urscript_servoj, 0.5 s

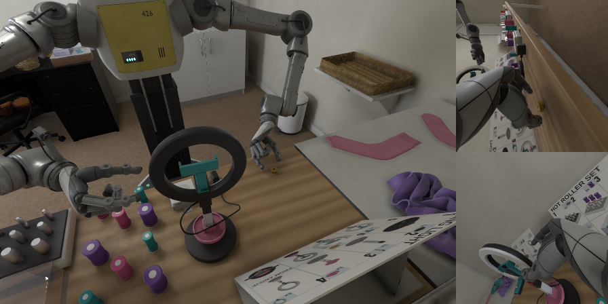R joints 58 62 -70 92 -122 -11 -71, 693 -101 1068, 12 99 -8, 99 -12 0, 40, tips 12 12 134, 16 90 136, 7 47 80, -11 43 71. L joints 28 79 -75 104 -96 -16 97, 523 328 811, 80 11 -59, -14 99 0, 37, tips 13 -14 134, 16 -87 135, 7 -47 80, -11 -44 71. Torso joints 749. Base. Camera 1039 -24 1405, -70 26 -66, 37 93 -3
servoj([1.0101, 1.0888, -1.2173, 1.6042, -2.1283, -0.2000, -1.2406]) # right
rq_move(157) # right
set_thumb([0.012, 0.012, 0.134]) # right
set_index([0.016, 0.090, 0.136]) # right
set_middle([0.007, 0.047, 0.080]) # right
set_ring([-0.011, 0.043, 0.071]) # right
servoj([0.4837, 1.3788, -1.3012, 1.8207, -1.6766, -0.2716, 1.6975]) # left
rq_move(165) # left
set_thumb([0.013, -0.014, 0.134]) # left
set_index([0.016, -0.087, 0.135]) # left
set_middle([0.007, -0.047, 0.080]) # left
set_ring([-0.011, -0.044, 0.071]) # left
set_torso([0.749])
set_base([0.000, 0.000, 0.0000])

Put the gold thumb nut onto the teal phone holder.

servoj([1.0166, 1.0917, -1.2265, 1.6002, -2.1328, -0.2068, -1.2306]) # right
set_thumb([0.013, 0.013, 0.134]) # right
set_index([0.016, 0.089, 0.136]) # right
set_ring([-0.011, 0.044, 0.071]) # right
servoj([0.4805, 1.3753, -1.2968, 1.8216, -1.6639, -0.2688, 1.6825]) # left
rq_move(164) # left
set_thumb([0.012, -0.014, 0.134]) # left
set_middle([0.006, -0.047, 0.080]) # left
set_ring([-0.011, -0.043, 0.072]) # left
set_base([0.000, 0.000, -0.0001])
